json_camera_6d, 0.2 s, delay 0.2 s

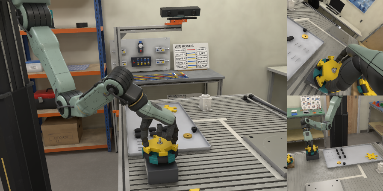R 57 157 802, 4 93 36, 99 -7 8, 50, tips 19 8 149, 20 101 150, 8 54 76, -14 51 68. Base. Camera 517, -4 -95 -30
{"arm": {"position": [0.057, 0.157, 0.802], "rotation": [-0.103, -0.351, 0.930, 0.994, -0.072, 0.083], "gripper": 0.050, "thumb": [0.019, 0.008, 0.149], "index": [0.020, 0.101, 0.150], "middle": [0.008, 0.054, 0.076], "ring": [-0.014, 0.051, 0.068]}, "base": [0.000, 0.000, 0.000]}

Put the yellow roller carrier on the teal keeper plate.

{"arm": {"position": [0.057, 0.165, 0.805], "rotation": [-0.103, -0.350, 0.931, 0.994, -0.073, 0.082], "gripper": 0.035, "thumb": [0.020, 0.021, 0.149], "index": [0.021, 0.090, 0.150], "middle": [0.008, 0.054, 0.076], "ring": [-0.014, 0.051, 0.068]}, "base": [0.000, 0.000, 0.000]}
